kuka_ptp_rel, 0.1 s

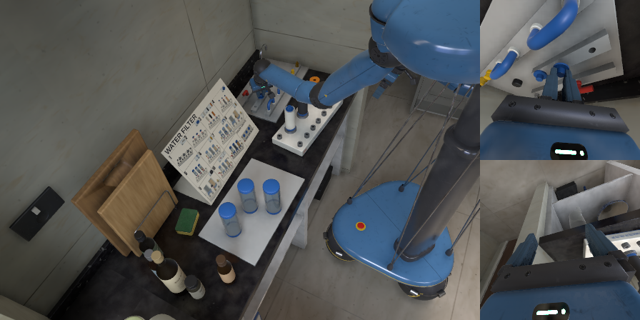R joints -26 -17 126 0 -92 0, 355 -82 868, 27 13 -95, -43 90 0, 94. L joints 16 29 61 10 -69 -28, 670 345 824, 38 -6 -92, 17 99 0, 15. Torso joints 705. Base. Camera -513 856 1988, 59 -17 -79, -44 -89 -13

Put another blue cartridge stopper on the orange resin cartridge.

L: PTP_REL {A1 -1.75, A2 -0.12, A3 0.22, A4 -5.27, A5 0.24, A6 13.43}
L: GRIP(0.0)
